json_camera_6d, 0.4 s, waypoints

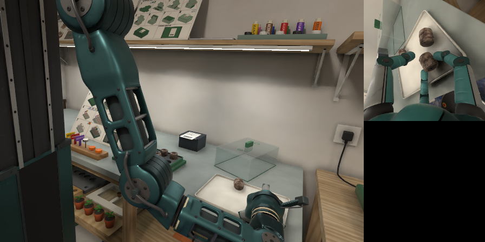R 239 263 620, 28 34 90, -26 93 -27, 47, tips 0 -32 152, 27 16 153, -28 16 152. Base. Camera 421, 7 -97 -24
{"arm": {"position": [0.239, 0.263, 0.620], "rotation": [0.924, 0.155, -0.349, -0.258, 0.928, -0.269], "gripper": 0.047, "thumb": [0.000, -0.032, 0.152], "index": [0.027, 0.016, 0.153], "middle": [-0.028, 0.016, 0.152]}, "base": [0.000, 0.000, 0.000]}

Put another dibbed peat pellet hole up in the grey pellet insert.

{"arm": {"position": [0.239, 0.264, 0.619], "rotation": [0.923, 0.162, -0.348, -0.247, 0.944, -0.217], "gripper": 0.047, "thumb": [0.000, -0.031, 0.152], "index": [0.027, 0.016, 0.153], "middle": [-0.027, 0.015, 0.152]}, "base": [0.000, 0.000, 0.000]}
